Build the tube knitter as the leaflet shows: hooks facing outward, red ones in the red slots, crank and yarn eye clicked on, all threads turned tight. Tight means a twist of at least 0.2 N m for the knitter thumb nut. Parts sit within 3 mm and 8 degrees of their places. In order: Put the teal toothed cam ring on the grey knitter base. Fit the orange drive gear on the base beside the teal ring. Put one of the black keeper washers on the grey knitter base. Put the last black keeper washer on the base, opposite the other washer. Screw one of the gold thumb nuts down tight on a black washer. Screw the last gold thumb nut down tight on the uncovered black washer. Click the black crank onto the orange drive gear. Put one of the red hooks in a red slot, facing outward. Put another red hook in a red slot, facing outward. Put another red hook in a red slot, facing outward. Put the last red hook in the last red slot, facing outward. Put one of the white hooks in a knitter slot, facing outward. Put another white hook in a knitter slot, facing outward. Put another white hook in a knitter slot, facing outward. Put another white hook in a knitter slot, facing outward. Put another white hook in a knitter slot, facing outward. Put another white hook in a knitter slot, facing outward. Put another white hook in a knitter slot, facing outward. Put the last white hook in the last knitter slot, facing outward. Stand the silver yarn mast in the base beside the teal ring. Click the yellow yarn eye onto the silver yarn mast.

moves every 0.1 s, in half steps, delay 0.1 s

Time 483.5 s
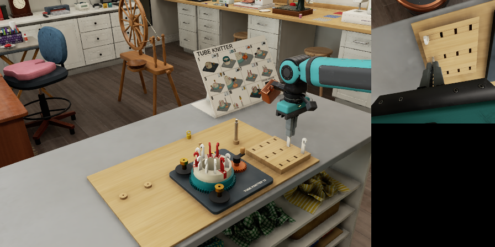C528 R585649506500600500418500443004

R486420488500492500500
R461426471500480500500
R436444452500466500500
R406462434500452500500
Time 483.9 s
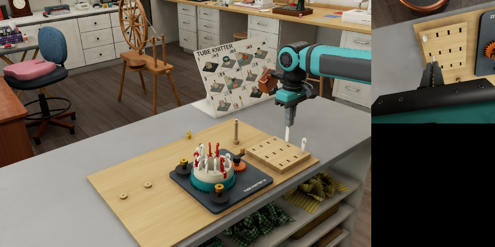C528 R580638502500600500424500435004

R388472421500442500500
R378478415499436502500
R375480409499434502500
R375480409499434502500
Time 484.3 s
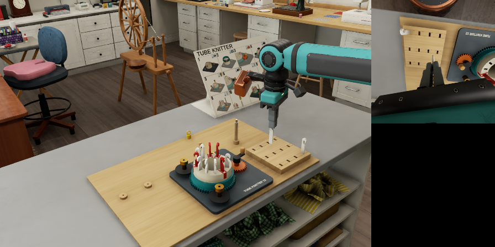C528 R561634490501600500450501413004

R375480409499434502500
R376480411499436502500
R381482415499438502500
R396486425499446502500
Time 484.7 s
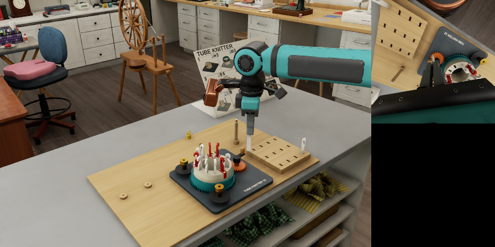C528 R538630474501600501489501401004

R415490439499456502500
R439498457499468502500
R461504471499478502500
R479506484
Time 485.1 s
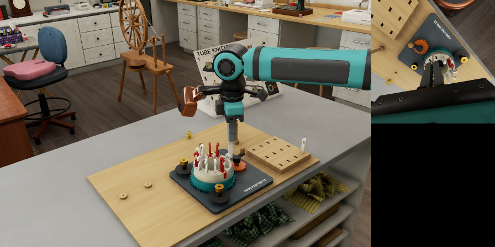C528 R528630467501600501506500400004

hold
hold
hold
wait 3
R504498501
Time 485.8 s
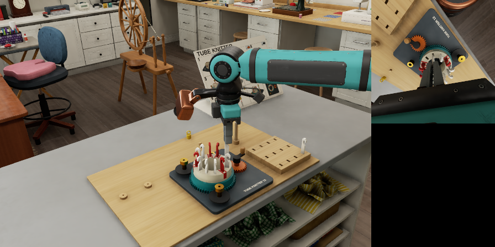C528 R527631466500600500508500400004

hold
hold
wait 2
R503504497
R504510495500498500500
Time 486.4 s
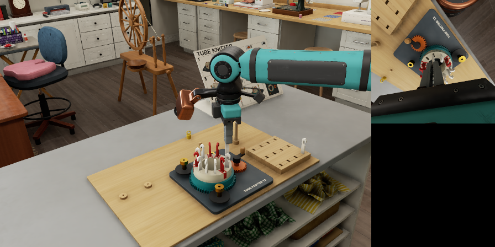C528 R527631466500600500508500400004

R504520495
R504528498
R503534500
R503536500499500502500
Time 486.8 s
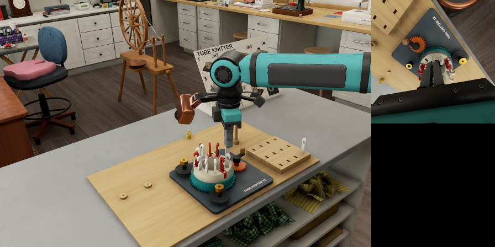C528 R528635466500600500509500400004

R503542500
R501546498
R501542498
R501534498
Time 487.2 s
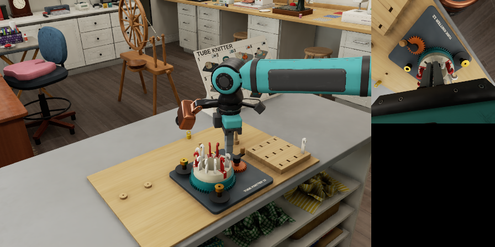C528 R528641466499600500509500400004

R501524498
hold
R501508498
R501500498
R501498498
hold
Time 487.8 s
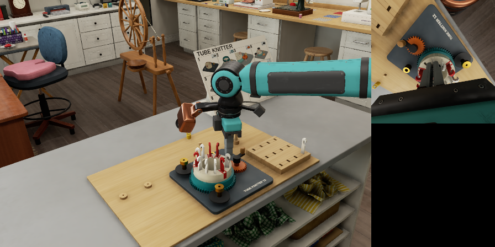C528 R528641466500600500509500400004

hold
R501498498500500500510
R503498500500500500509
hold
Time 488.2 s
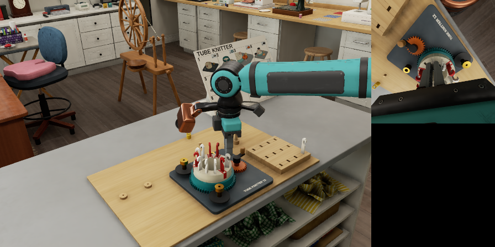C528 R528641466500600500509500400013

hold
R501494498
R501482498
R501470498500502500500
R506460500500510500500
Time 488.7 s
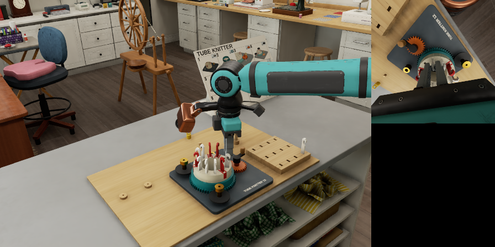C528 R528640466500600500509500400013

R511458502500522500500
R532464512500544500500
R560476523500564500500
R593494539500588500500
